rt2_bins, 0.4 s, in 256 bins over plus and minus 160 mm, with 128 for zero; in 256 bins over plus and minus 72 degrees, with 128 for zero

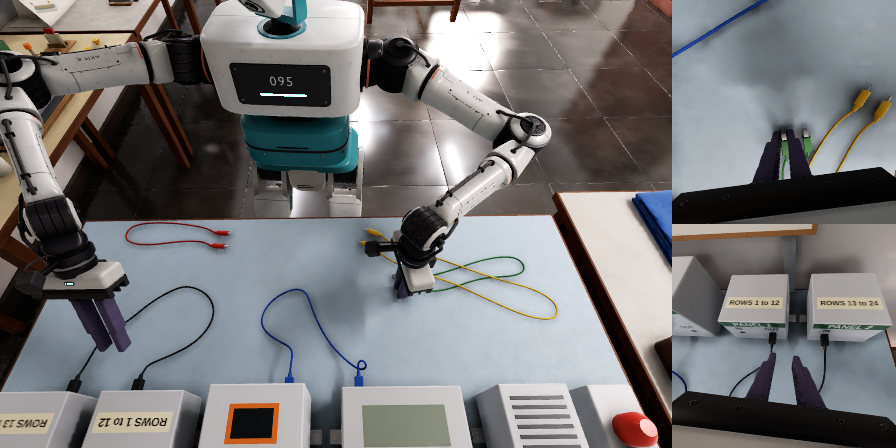R 626 -281 888, 50 13 -86, 1 -99 -14, 30. L 440 284 796, -1 0 -100, -97 -25 1, 13. Base. Camera 781 160 1544, -57 -5 -82, -7 100 -1

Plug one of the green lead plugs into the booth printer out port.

0 98 208 137 146 128 119 196 128 128 128 128 128 128 255 128 128 128
